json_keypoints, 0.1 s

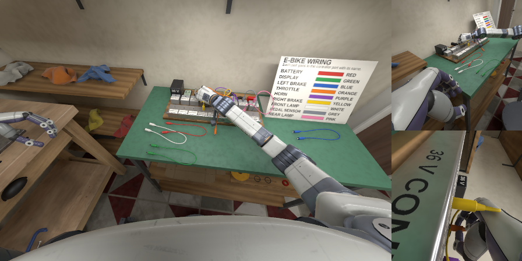R 746 -85 70, 87 -18 -45, 30 94 19, 0, tips 11 36 105, 19 57 109, 7 45 63, -10 43 55, -23 42 50. L 389 479 183, -25 -49 -84, -75 64 -15, 24, tips 15 -28 124, 21 -66 125, 4 -66 125, -12 -67 122, -27 -69 109. Base. Camera 123 -3 538, 61 -3 -79, -5 -100 0
{"right": {"points": [640.9, -63.1, 123.6, 742.7, -94.4, 67.6, 748.7, -75.7, 71.5], "thumb": [10.8, 36.4, 105.2], "index": [18.8, 56.7, 109.1], "middle": [6.5, 45.5, 62.5], "ring": [-10.3, 43.5, 55.2], "little": [-22.5, 42.4, 50.3]}, "left": {"points": [418.8, 537.7, 283.4, 372.7, 493.2, 179.7, 405.6, 465.0, 186.4], "thumb": [15.1, -27.5, 124.4], "index": [21.0, -66.1, 125.4], "middle": [4.1, -66.5, 125.0], "ring": [-12.4, -67.2, 121.7], "little": [-27.4, -68.8, 109.3]}, "base": [0.0, 0.0, 0.000]}

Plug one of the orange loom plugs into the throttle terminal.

{"right": {"points": [640.5, -63.7, 112.5, 741.7, -95.5, 55.6, 747.7, -76.8, 59.4], "thumb": [17.4, 54.7, 93.2], "index": [22.6, 36.2, 93.9], "middle": [6.5, 45.5, 62.6], "ring": [-10.2, 43.5, 55.5], "little": [-22.1, 42.5, 50.2]}, "left": {"points": [420.2, 537.3, 283.3, 374.1, 492.6, 179.6, 406.7, 464.7, 186.2], "thumb": [15.2, -27.5, 124.4], "index": [21.0, -66.4, 124.7], "middle": [4.1, -65.8, 125.5], "ring": [-12.4, -67.1, 121.7], "little": [-27.3, -68.6, 109.3]}, "base": [0.0, 0.1, 0.000]}
